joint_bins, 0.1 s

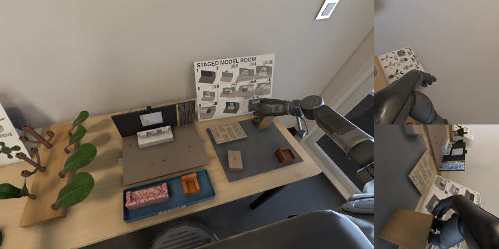R joints 20 60 -23 66 117 -45 -130, 518 -506 87, 69 -17 -71, 24 97 0, 37, tips 15 21 125, 24 73 126, 6 73 125, -10 40 66, -21 39 60. L joints -26 12 74 128 103 -51 44, 248 483 378, 81 -57 13, -57 -82 -4, 96, tips 15 12 123, 21 -106 124, 4 -106 125, -13 -107 122, -28 -104 102. Torso joints 371. Base. Head -14 50. Camera 64 -20 664, 62 -16 -77, -25 -97 0

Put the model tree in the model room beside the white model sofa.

128 128 128 128 128 128 128 55 128 121 128 128 133 128 128 130 128 128 128 128 128 128 128 128 128 128 128 128 128 128 255 128 128 128 128 128 128 128 128 128 128 128 128 128 128 128 128 128 128 128 128 128
